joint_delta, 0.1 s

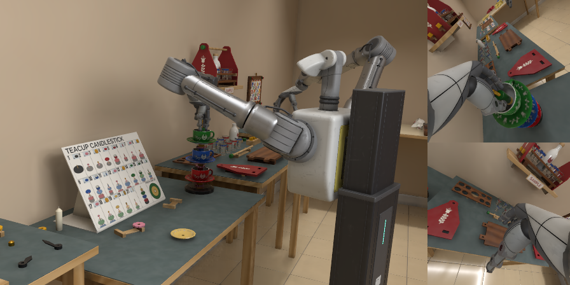R joints 7 145 -31 107 -22 29 156, 503 -487 331, 0 0 -100, 100 0 0, 104, tips 9 -10 133, 25 112 135, 7 113 135, -11 113 131. L joints 108 47 -87 99 110 -46 5, 644 -33 282, -1 1 -100, -38 92 1, 28, tips 15 -28 134, 26 -72 135, 7 -72 135, -11 -44 70. Torso joints 558. Base. Camera -585 1363 570, 63 -76 -19, -76 -65 5

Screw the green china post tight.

R500500501499500500500500 L600503351587304575913501t500500500i500500500m500500500r500500501 T499 B500500500
